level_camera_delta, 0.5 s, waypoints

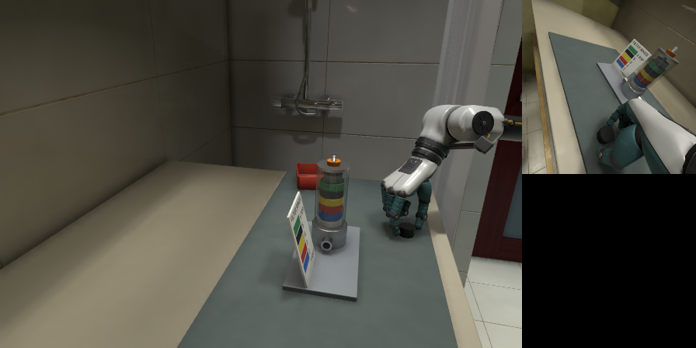R 294 382 680, 5 99 -11, -91 0 -41, 26, tips 15 18 124, 15 75 126, 6 43 74, -10 40 66, -21 39 59. Base. Camera 410, 0 37 93, 100 1 0

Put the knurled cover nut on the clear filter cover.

R500500500500500500493t500505500i500496500m500500500r500500501l500500500 B500500500
